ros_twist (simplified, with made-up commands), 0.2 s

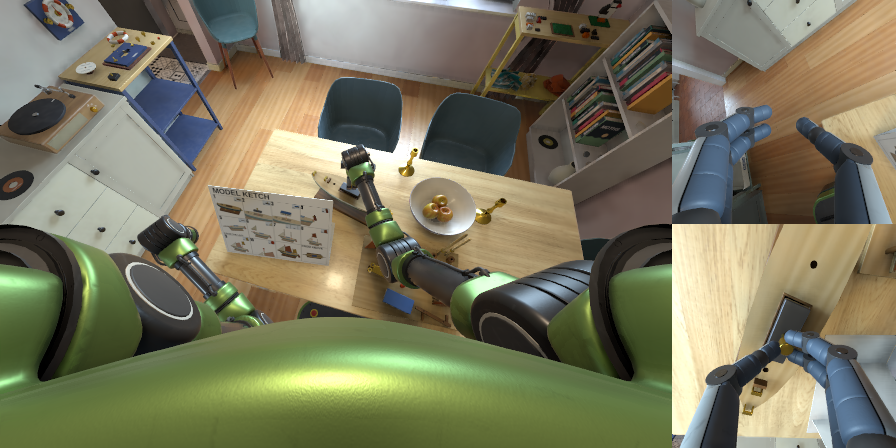R 635 -64 935, -5 -1 -100, -100 2 5, 4, tips 0 -11 144, 12 9 147, -12 10 146. L 319 553 1005, -9 69 -72, 63 -52 -58, 27, tips 0 22 146, 12 -21 147, -12 -21 147. Base. Head 0 66. Camera 94 1 1732, 41 0 -91, 0 -100 0

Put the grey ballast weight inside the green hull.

right_twist: {linear: {x: 0.002, y: 0.003, z: -0.018}, angular: {x: 0.00, y: -0.01, z: -0.04}}
right_gripper: {position: 0.000}
right_thumb: {thumb_x: 0.000, thumb_y: 0.000, thumb_z: 0.000}
right_index: {index_x: 0.000, index_y: 0.000, index_z: 0.000}
right_middle: {middle_x: 0.000, middle_y: 0.000, middle_z: 0.000}
left_twist: {linear: {x: 0.000, y: 0.000, z: 0.000}, angular: {x: 0.00, y: 0.00, z: 0.00}}
left_gripper: {position: 0.027}
left_thumb: {thumb_x: 0.000, thumb_y: 0.000, thumb_z: 0.000}
left_index: {index_x: 0.000, index_y: 0.000, index_z: 0.000}
left_middle: {middle_x: 0.000, middle_y: 0.000, middle_z: 0.000}
cmd_vel: {linear: {x: 0.000, y: 0.000}, angular: {z: 0.00}}
head: {pan: 0.00, tilt: 0.00}
